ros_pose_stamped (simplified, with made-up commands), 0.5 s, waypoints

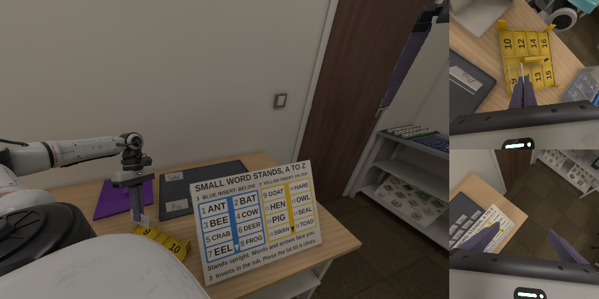R 562 35 521, 40 6 -91, 14 -99 0, 128. L 157 551 101, -23 -39 -89, -86 -35 37, 2. Base. Camera 129 68 587, 57 66 -50, 75 -66 0
right_pose: {position: {x: 0.5615, y: 0.0353, z: 0.5209}, orientation: {x: -0.976, y: -0.068, z: -0.208, w: 0.014}}
right_gripper: {position: 0.1280}
left_pose: {position: {x: 0.1573, y: 0.5511, z: 0.1011}, orientation: {x: 0.821, y: -0.522, z: 0.007, w: 0.232}}
left_gripper: {position: 0.0020}
base: {forward: 0.0000, left: 0.0000, turn_left: 0.000}

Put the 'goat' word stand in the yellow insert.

right_pose: {position: {x: 0.5616, y: 0.0353, z: 0.5209}, orientation: {x: -0.976, y: -0.068, z: -0.208, w: 0.014}}
left_pose: {position: {x: 0.1557, y: 0.5556, z: 0.0498}, orientation: {x: 0.821, y: -0.522, z: 0.007, w: 0.232}}
left_gripper: {position: 0.0000}
base: {forward: -0.0001, left: 0.0000, turn_left: 0.000}
